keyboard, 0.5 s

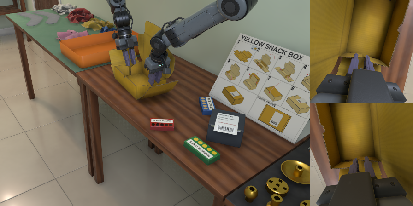R 19 592 1162, -10 95 28, 84 -7 53, 21. L -96 593 1345, 21 96 -21, -85 7 -53, 21. Base. Camera 666, 2 52 85, 100 -4 0

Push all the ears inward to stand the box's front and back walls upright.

R> a2 f8 k2 j2 x8 L> d1 f9 s1 k1 j3 x8
